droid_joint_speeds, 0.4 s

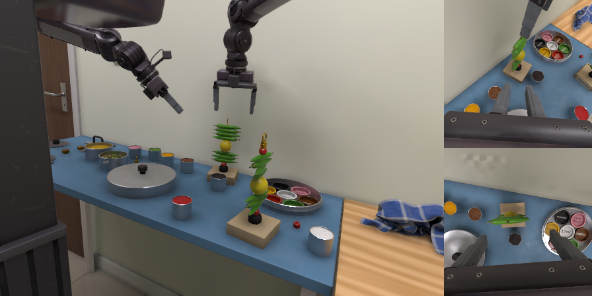R joints 85 23 -99 93 -72 -13 134, 500 -37 1082, 16 7 -98, 42 -91 0, 106. L joints 10 67 -53 133 -15 -36 59, 385 102 1069, 53 -45 -72, -65 -76 0, 25. Torso joints 946. Base. Camera -233 -510 1188, 79 55 -27, 58 -81 7

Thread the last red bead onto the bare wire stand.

[0.09, 0.68, 0.00, 0.28, 0.11, 0.11, -0.70, 0.03, -0.01, 0.00, 0.00, -0.01, 0.02, 0.01, -0.01, 0.77, 0.004, 0.000, 0.000, 0.000]
